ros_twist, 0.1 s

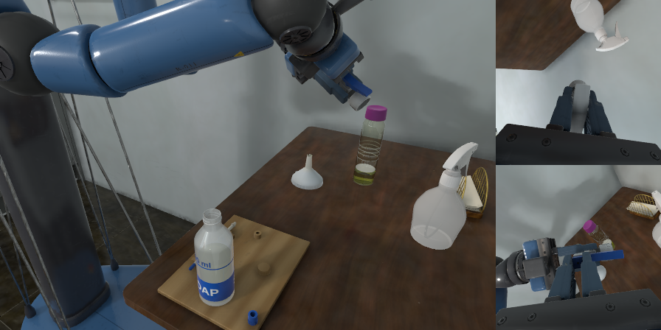R 585 174 344, 3 91 -41, 82 -26 -52, 15. L 596 218 293, 82 -25 -51, 55 61 57, 21. Base. Camera 721 -364 444, -44 77 -47, 87 49 0

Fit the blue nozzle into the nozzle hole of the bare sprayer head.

right_twist: {linear: {x: -0.003, y: 0.035, z: -0.032}, angular: {x: 0.00, y: 0.00, z: 0.00}}
right_gripper: {position: 0.000}
left_twist: {linear: {x: 0.000, y: 0.000, z: 0.000}, angular: {x: 0.00, y: 0.00, z: 0.00}}
left_gripper: {position: 0.000}
cmd_vel: {linear: {x: 0.000, y: 0.000}, angular: {z: 0.00}}
